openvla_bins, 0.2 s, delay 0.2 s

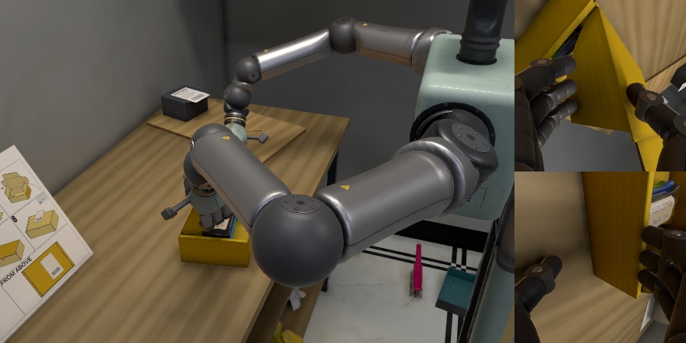R -76 18 1360, -9 97 -23, -10 -24 -96, 73, tips 0 -46 145, 23 45 147, 0 44 146, -23 44 147. L -112 70 1078, -11 34 93, -56 -80 22, 46, tips 0 34 145, 23 -30 147, 0 -30 147, -23 -30 147. Base. Camera 799, -2 -84 -54

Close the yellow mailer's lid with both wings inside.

128 128 128 128 128 128 117 128 128 128 128 128 128 128 127 129 128 128 128 133 137 132 129 125 146 86 128 127 128 128 128 128 128 128 128 128 128 127 128 128 128
